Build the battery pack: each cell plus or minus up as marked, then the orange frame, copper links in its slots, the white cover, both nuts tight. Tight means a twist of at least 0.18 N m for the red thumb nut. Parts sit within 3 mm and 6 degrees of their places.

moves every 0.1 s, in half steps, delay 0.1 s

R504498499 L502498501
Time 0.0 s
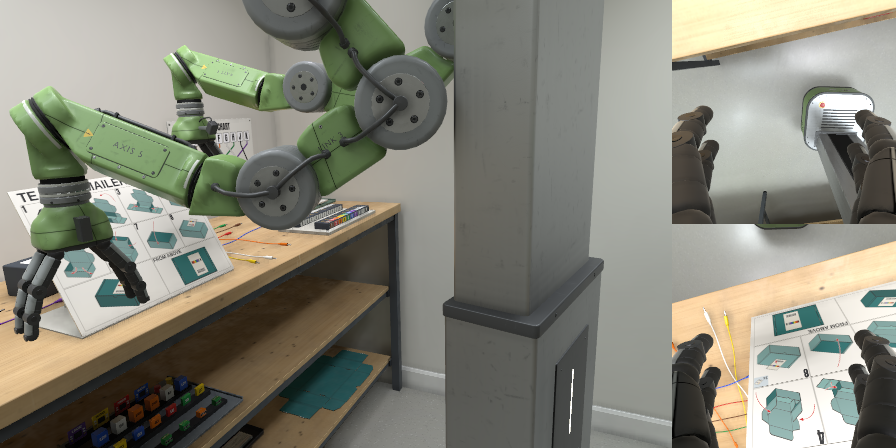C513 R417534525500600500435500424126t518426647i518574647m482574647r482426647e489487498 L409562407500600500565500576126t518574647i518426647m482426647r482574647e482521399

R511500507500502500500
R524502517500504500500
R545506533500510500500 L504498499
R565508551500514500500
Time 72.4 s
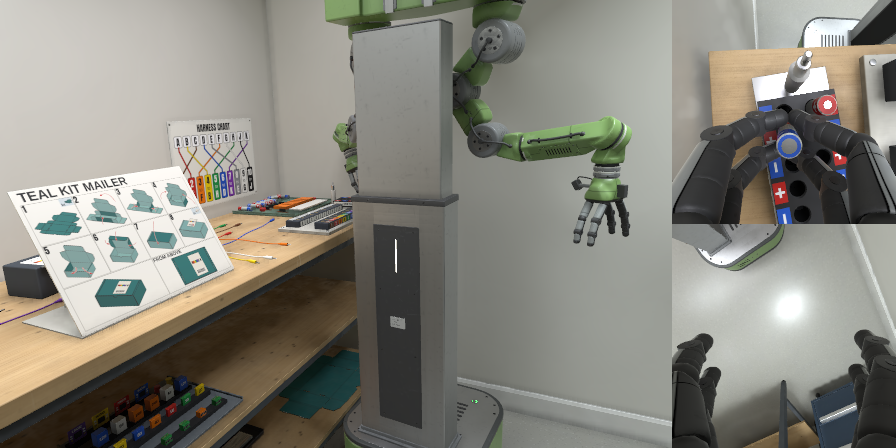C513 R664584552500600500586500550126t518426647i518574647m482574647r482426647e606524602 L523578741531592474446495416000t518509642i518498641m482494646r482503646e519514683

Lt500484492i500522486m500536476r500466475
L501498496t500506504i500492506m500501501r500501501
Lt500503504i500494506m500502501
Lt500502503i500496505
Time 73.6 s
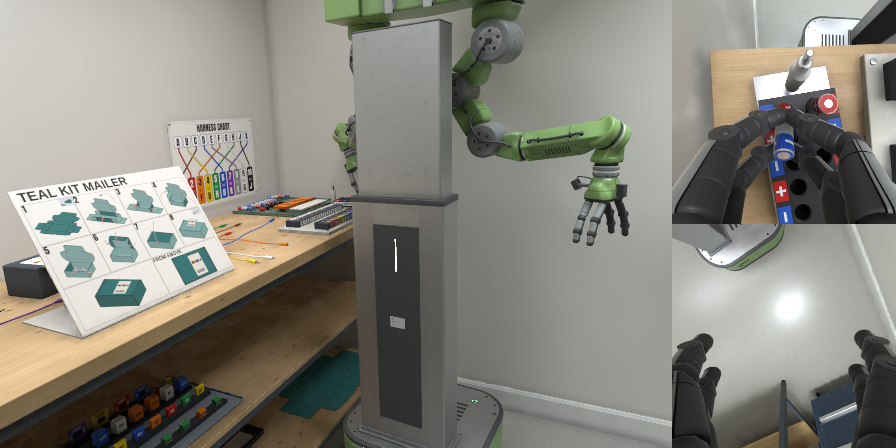C513 R664584553500600500586500550126t518426647i518574647m482574647r482426647e606524602 L523577741531592475446495416000t518507646i518496646m482495647r482505647e520513682

Li500505498m500506497r500494497
L501498496t500497499i500505498
L503498495m500506497r500494497
L505496495t500497498
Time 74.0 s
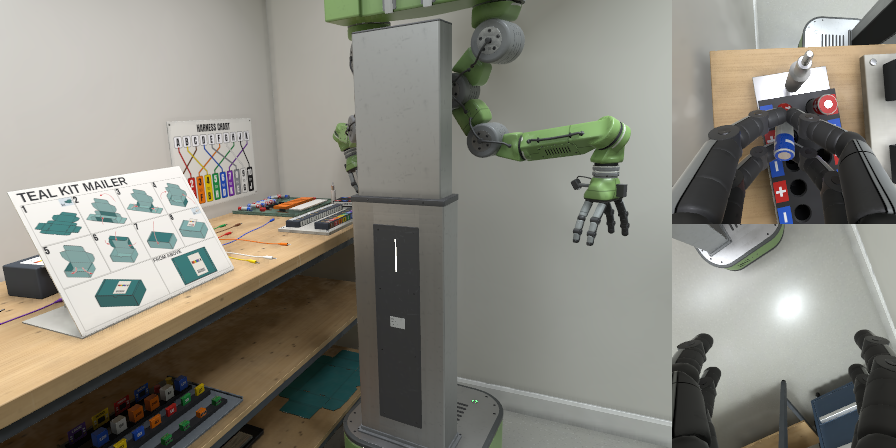C513 R664584553500600500586500550126t518426647i518574647m482574647r482426647e606524602 L523577741531592475446495416000t518508647i518496647m482494647r482506647e520513682

L505496495
L505498495i500504497r500494497
L503498495m500505497
L503496495t500497499i500504498r500495497
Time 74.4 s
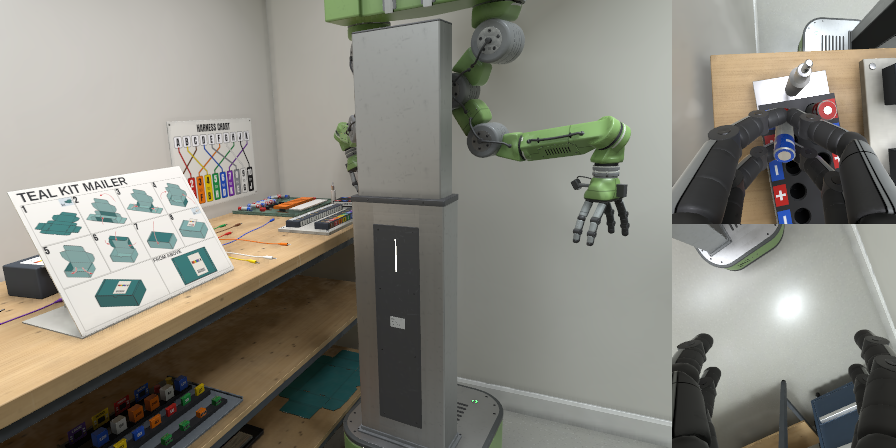C513 R664584553500600500586500550126t518426647i518574647m482574647r482426647e606524602 L524577740531592475446495416000t518508646i518495646m482494647r482506647e520513681

L506496493
L506498493
L505498495m500505498
L505496495
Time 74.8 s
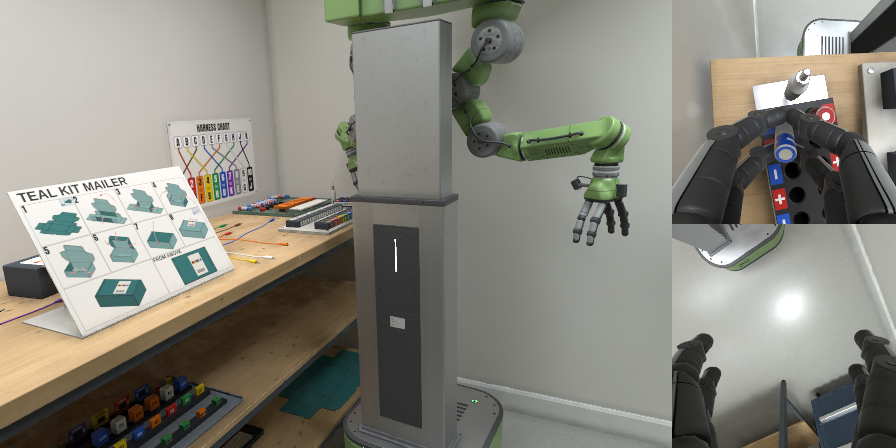C513 R664584553500600500586500550126t518426647i518574647m482574647r482426647e606524602 L525576740531592475446495416000t518508646i518495646m482494646r482506646e521513680

L503496495r500495498
L503498495
L505498495t500498499m500504498
L505496495
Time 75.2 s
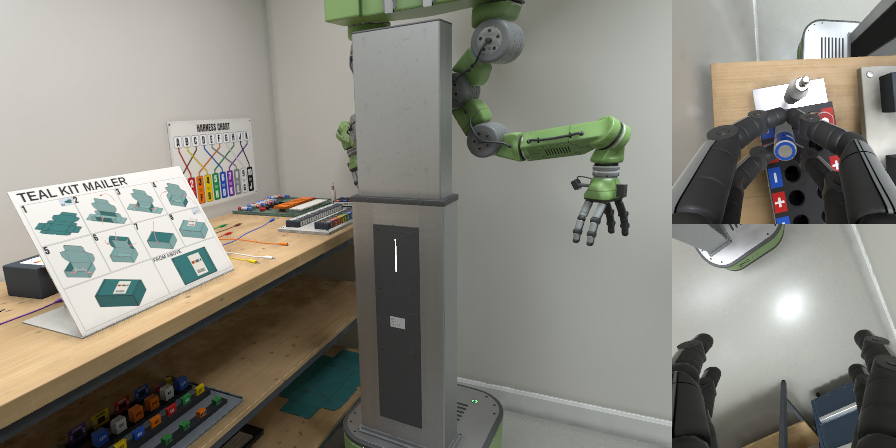C513 R664584553500600500586500550126t518426647i518574647m482574647r482426647e606524602 L526576739531592475446495416000t518508646i518495646m482494646r482506646e521513679

L503496495r500496498
Li500504498
hold
hold
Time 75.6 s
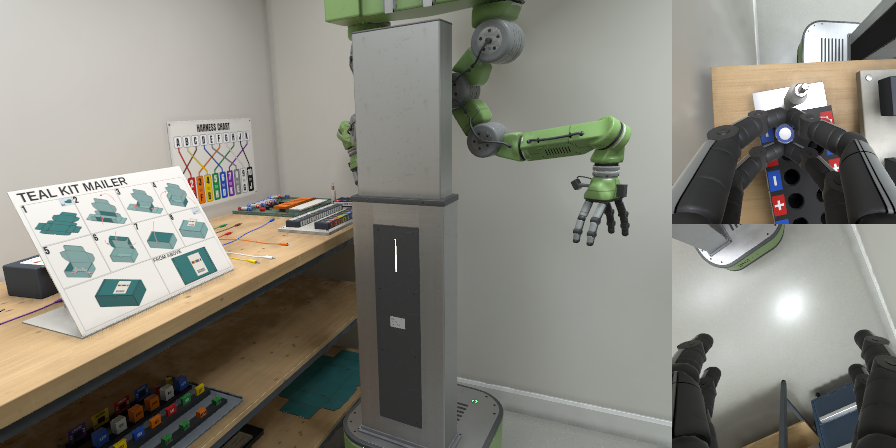C513 R664584553500600500586500550126t518426647i518574647m482574647r482426647e606524602 L527576738531592475446495416000t518508646i518495646m482494646r482506646e521513679

hold
hold
hold
L500500500
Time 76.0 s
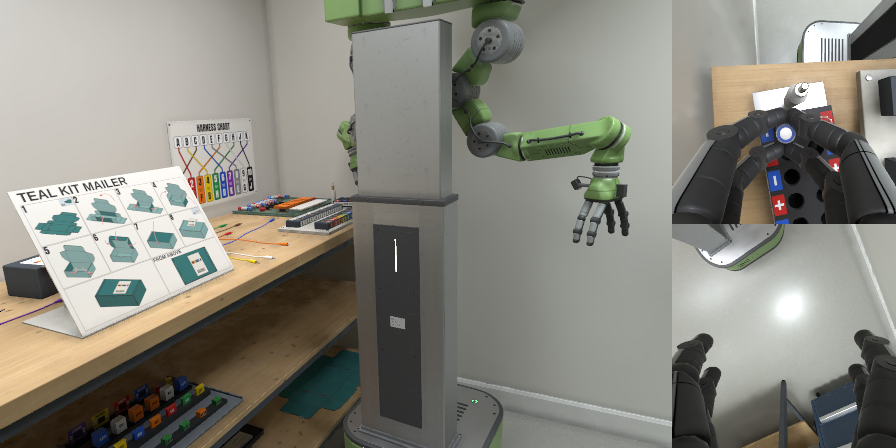C513 R664584553500600500586500550126t518426647i518574647m482574647r482426647e606524602 L527576738531592475446495416000t518508646i518495646m482494646r482506646e521512679

hold
Lt500488493i500518490m500518490r500482490
Lt500477486i500532477m500533477r500467477
Lt500471480i500540467m500541467r500459467
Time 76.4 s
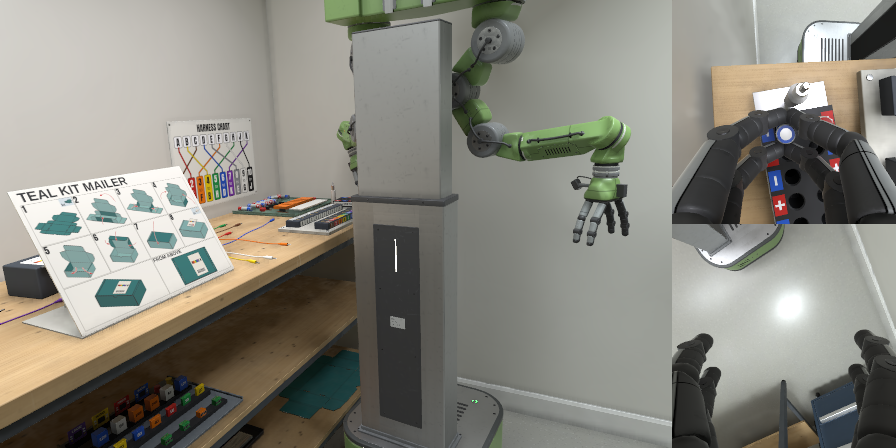C513 R664584553500600500586500550126t518426647i518574647m482574647r482426647e606524602 L527576738531592475446495416000t518507645i518496645m482495645r482505645e521513679

Li500540468m500540468r500459468
Lt500472482i500539469m500540469r500460469
Lr500460469
Lt500477486i500534476m500534476r500465476
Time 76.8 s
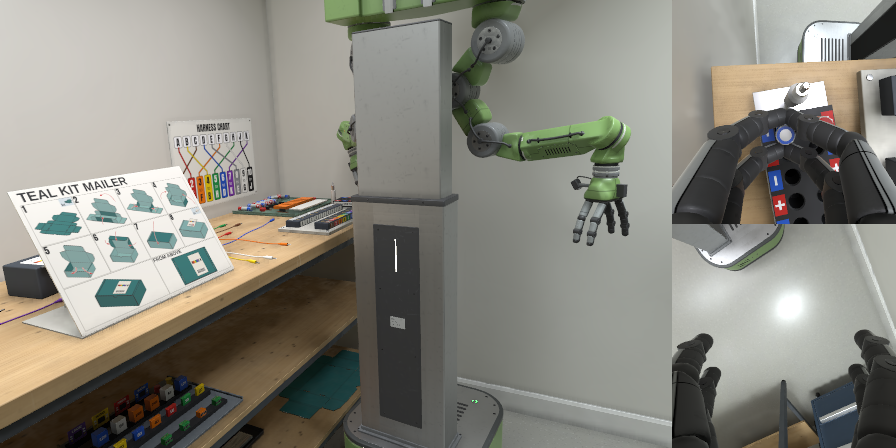C513 R664584553500600500586500550126t518426647i518574647m482574647r482426647e606524602 L527576738531592475446495416000t518506645i518497645m482496645r482505645e521513679

L499492498t500484491i500526484m500526484r500473484
L499484498t500490495i500517491m500517491r500482491
L501478498t500498498i500507497m500507497r500492496
L501472498t500501500i500501500m500501500r500498499
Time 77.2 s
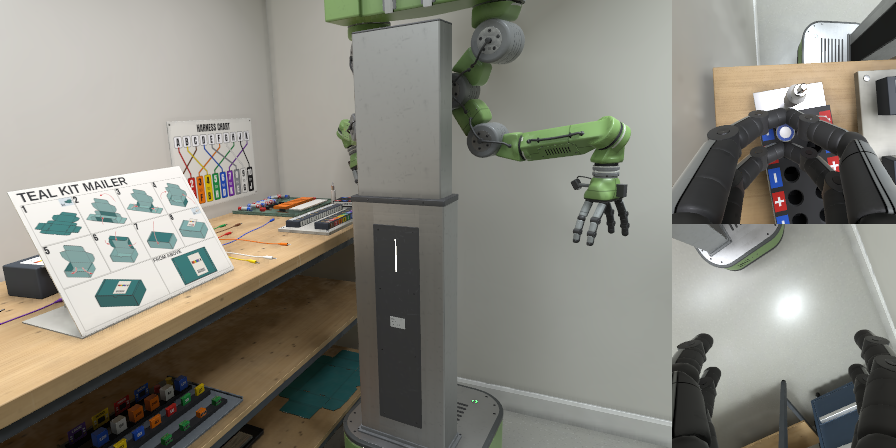C513 R664584553500600500586500550126t518426647i518574647m482574647r482426647e606524602 L527574738531592475446495416000t518507645i518497645m482495645r482505646e521512679

L494470498t500502499i500498500m500499499r500500499
L487472501501500502500t500504500i500493501m500495500r500505500
L467466508504500507500t500511501i500485502m500486501r500514501
L444454514507500512500t500506501i500489501m500490501r500510501
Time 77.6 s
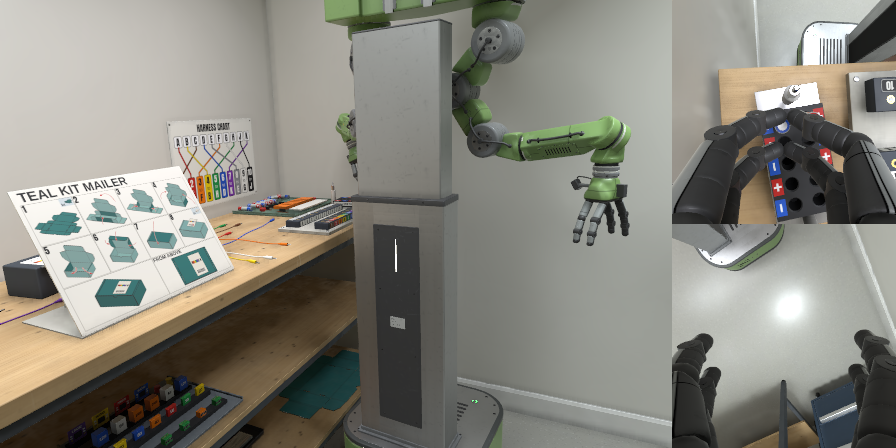C513 R664584553500600500586500550126t518426647i518574647m482574647r482426647e606524602 L525568739529592476446495416002t518511645i518493646m482491645r482508646e521508679

L423450518510500515500t500508501i500488501m500488501r500512501
L410454519511498520500t500503500i500494500m500494500r500505500
L402466519513498522500t500508500i500491500m500491500r500509500
L400476518515498523500t500509500i500491499m500491500r500509500
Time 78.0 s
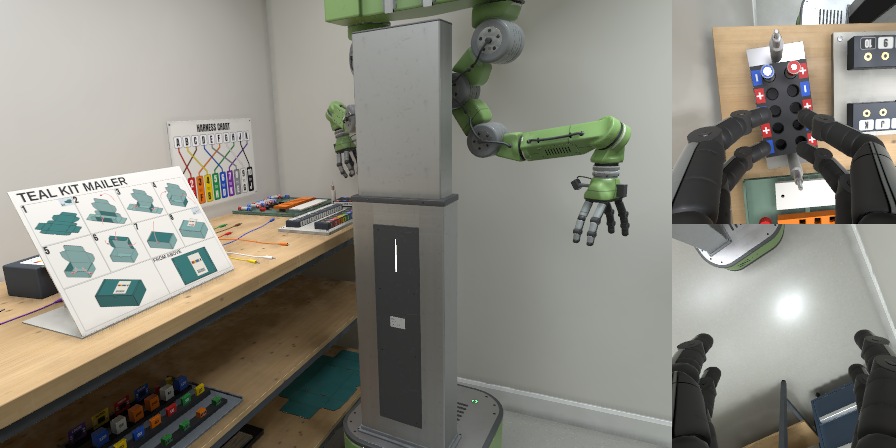C513 R664584553500600500586500550126t518426647i518574647m482574647r482426647e606524602 L504557744516598484448495415026t518521646i518479647m482478646r482522647e517504681

L396486517516500525500m500493500r500507500
L394492517516500525500t500503500i500496500m500497500
L395498513516498525500r500501500
L394502511517498528500
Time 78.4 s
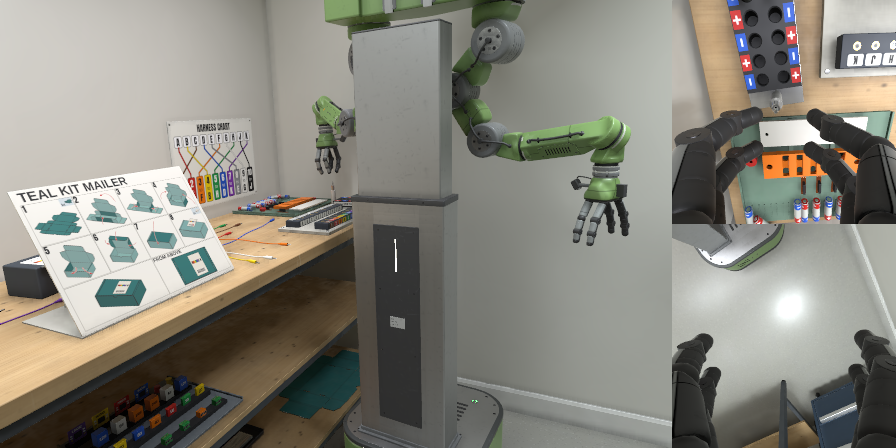C513 R664584553500600500586500550126t518426647i518574647m482574647r482426647e606524602 L484555748501600494449496414040t518528646i518472647m482472647r482528647e514508682

L392506508517498528500i500501500r500499500
L393508504517498528500m500501500
L394510500517498529500
L395512498519500530500
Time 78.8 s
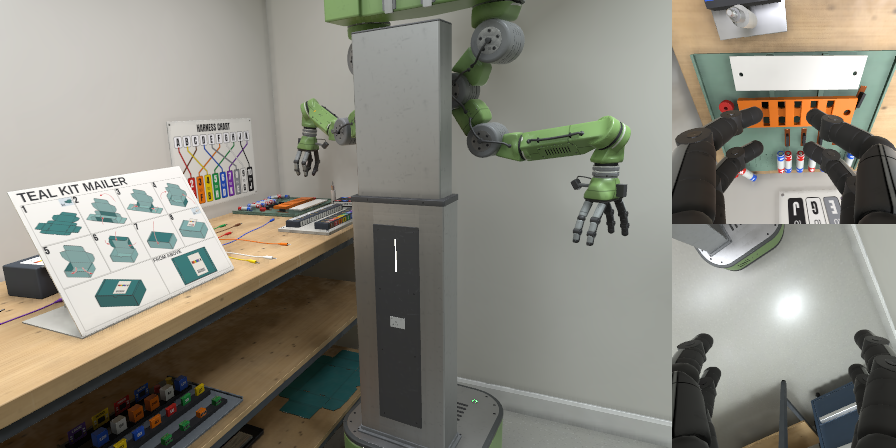C513 R664584553500600500586500550126t518426647i518574647m482574647r482426647e606524602 L457557749480598507451496413039t518528646i518472647m482472647r482528647e508517681

L395514497519500530500
L396520493519498530500
L399530489519498530500
L404542487519498530500
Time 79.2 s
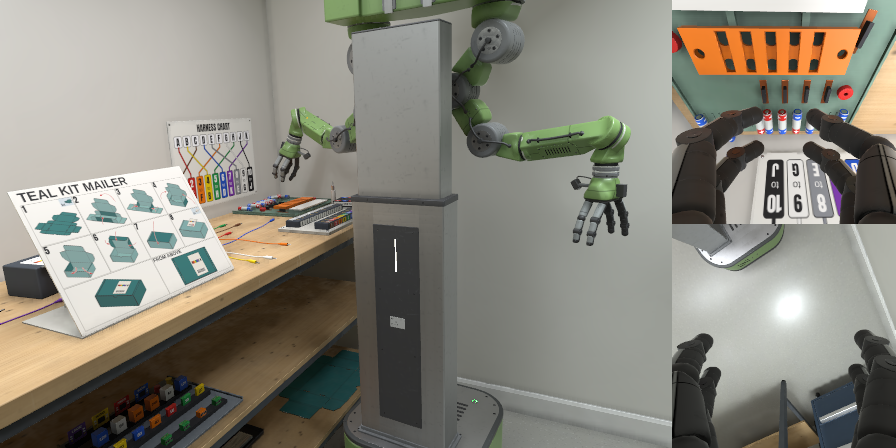C513 R664584553500600500586500550126t518426647i518574647m482574647r482426647e606524602 L436560749463591518453498412039t518528646i518473647m482472647r482527647e506521679

L411554484517498528500
L421560485516500525500
L443552487511500520500
L463536490508500515500
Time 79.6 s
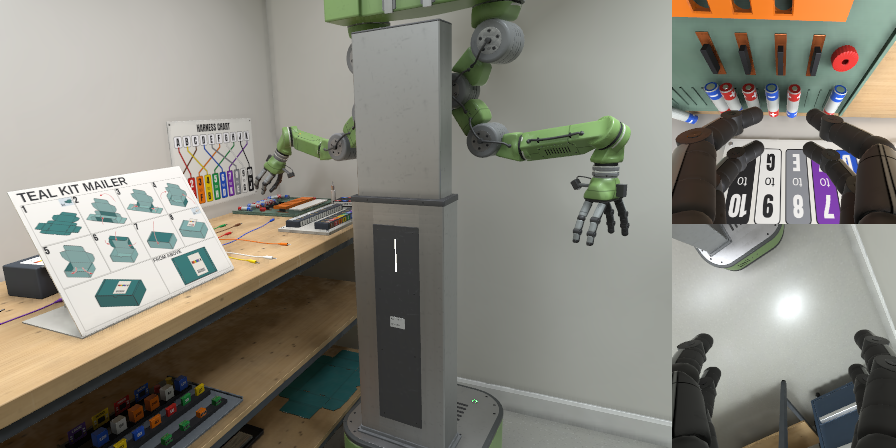C513 R664584553500600500586500550126t518426647i518574647m482574647r482426647e606524602 L416573746446580528454500411039t518528646i518473647m482473647r482527647e504528674

L483518495
L497508497
hold
hold
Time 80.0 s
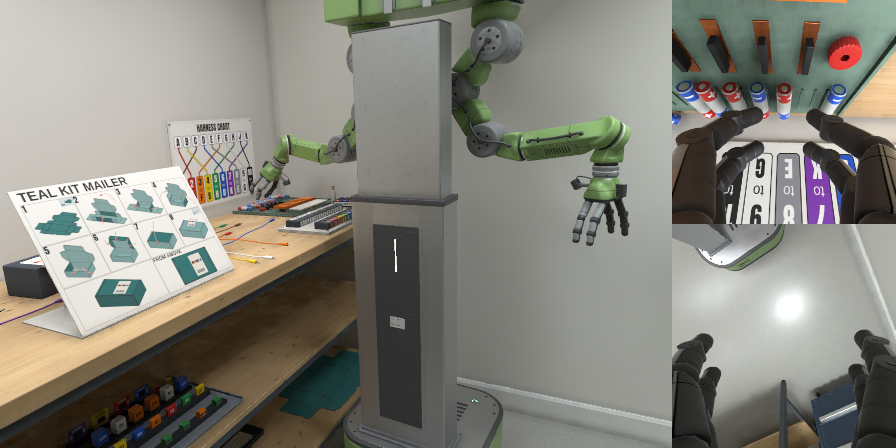C513 R664584553500600500586500550126t518426647i518574647m482574647r482426647e606524602 L413575745443577529454500411039t518528646i518473647m482473647r482527647e504529673

hold
hold
L502498501
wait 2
L502506499
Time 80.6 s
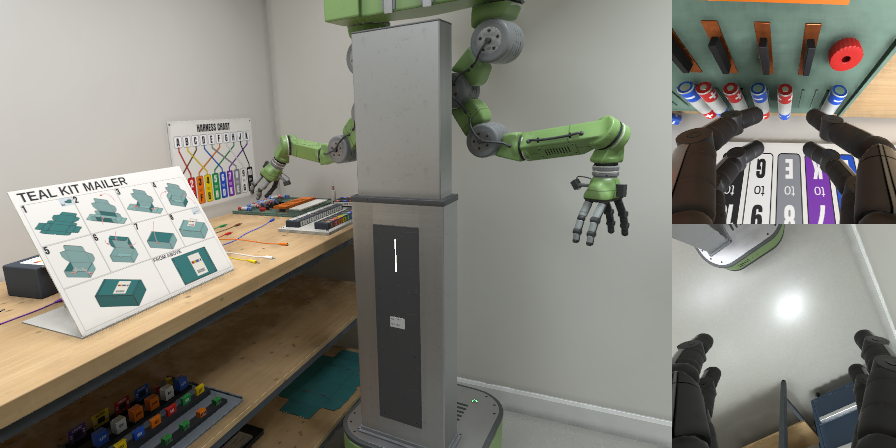C513 R664584553500600500586500550126t518426647i518574647m482574647r482426647e606524602 L414575746443577529454500411039t518528646i518473647m482473647r482527647e504529673

L502516499
L502528499502498501500
L502534499
L501532498
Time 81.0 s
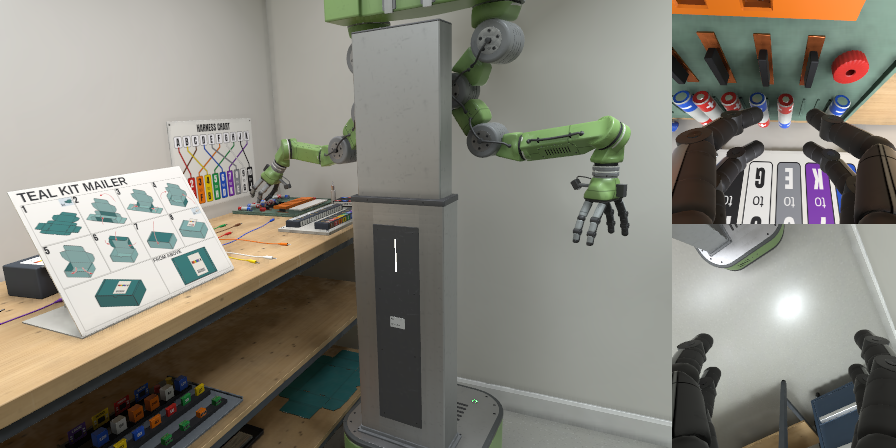C513 R664584553500600500586500550126t518426647i518574647m482574647r482426647e606524602 L414580746443577529455500411039t518528646i518473647m482473647r482527647e504530673

L498522501
L493516502
L488508505
L484502506
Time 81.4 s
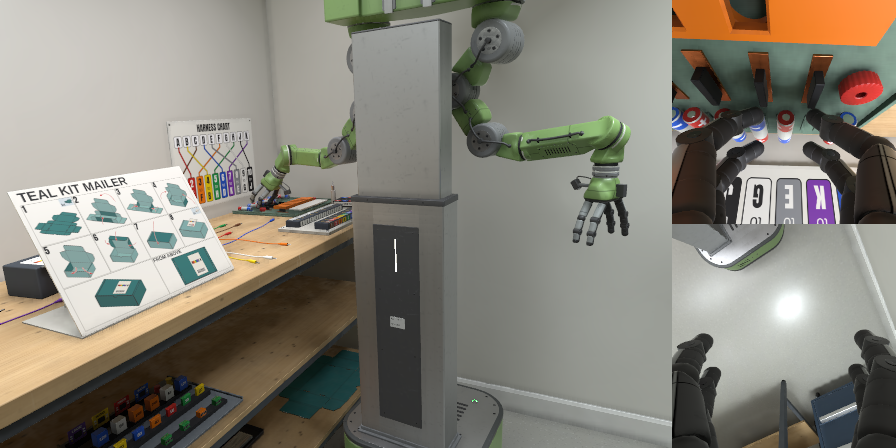C513 R664584553500600500586500550126t518426647i518574647m482574647r482426647e606524602 L413585746443577529455500411039t518528646i518473647m482473647r482527647e503530674

L483498508
L486498507
L491500504
L498500499
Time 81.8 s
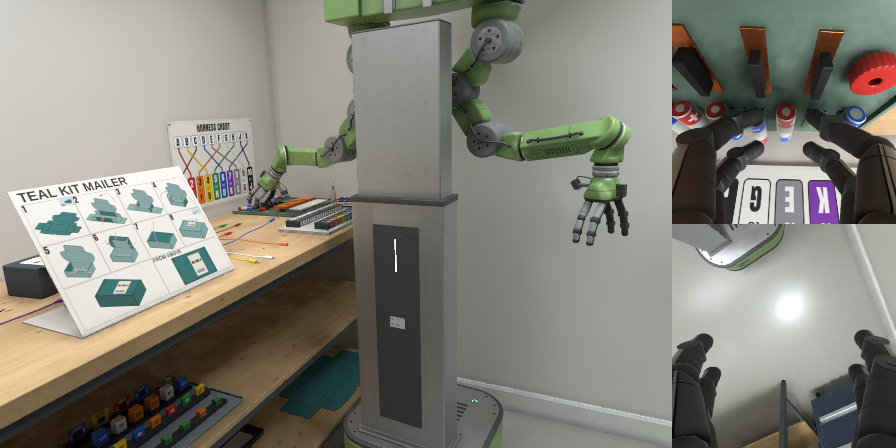C513 R664584553500600500586500550126t518426647i518574647m482574647r482426647e606524602 L409585748443577529454500411039t518528646i518473647m482473647r482527647e500529676

L503498497
Lt500496499i500508498m500508498r500492498
Lt500485495i500523492m500523492r500477492
Lt500474490i500538483m500537483r500462483
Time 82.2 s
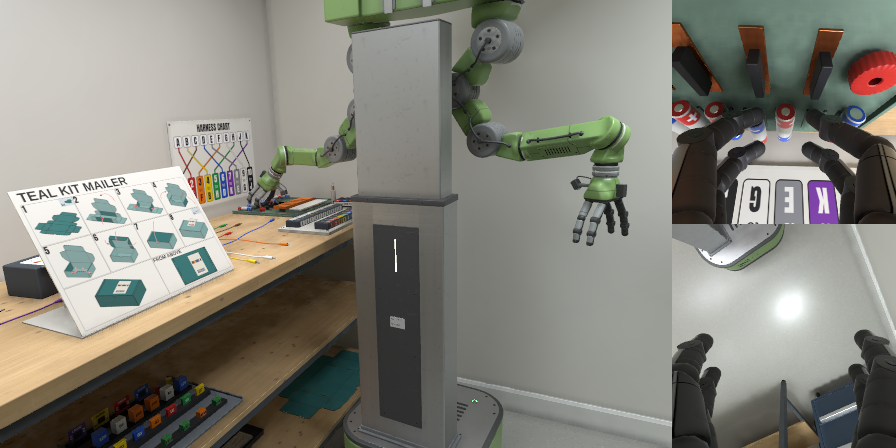C513 R664584553500600500586500550126t518426647i518574647m482574647r482426647e606524602 L409585748443577530455500411034t518526646i518476646m482476646r482524646e500529676

Lt500472487i500542476m500538479r500462479
L500498494t500482492i500540477m500523487r500476487
Lt500481492i500542475m500526486r500474486
hold
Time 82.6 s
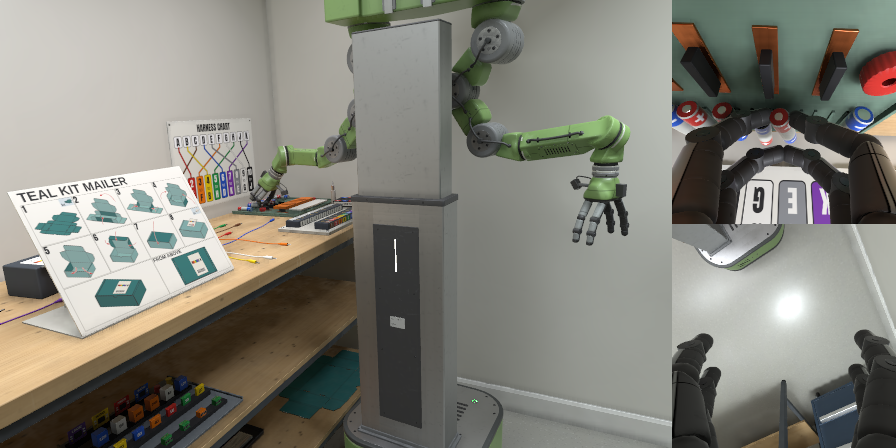C513 R664584553500600500586500550126t518426647i518574647m482574647r482426647e606524602 L410585749443577530455501411012t518510641i518482645m482495639r482505639e500529676

L500492494t500481490r500474484
L500486494t500480489m500526483
L499478496r500474482
L501474498
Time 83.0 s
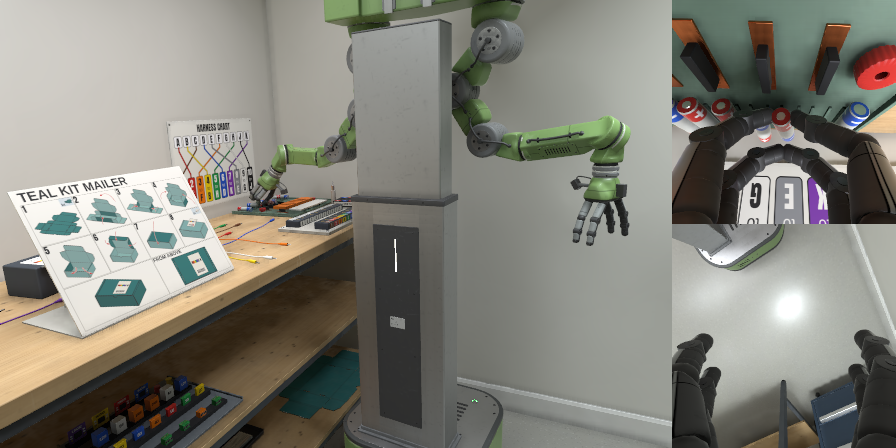C513 R664584553500600500586500550126t518426647i518574647m482574647r482426647e606524602 L409584748443577529455500411011t518511643i518484645m482495641r482505641e501529676

L500478500t500478487i500539475
L502484499
hold
hold
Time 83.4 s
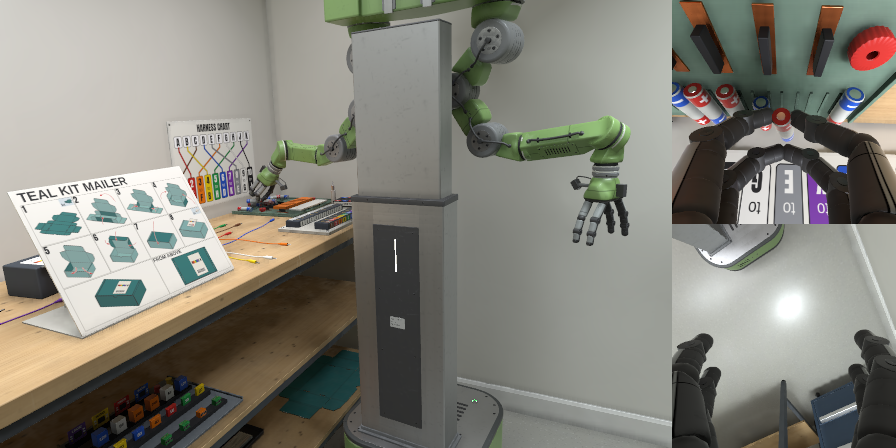C513 R664584553500600500586500550126t518426647i518574647m482574647r482426647e606524602 L410580748443577529455500411011t518511643i518484645m482495641r482505641e501528676

hold
hold
L500486500i500539476
L500472500
L504452499
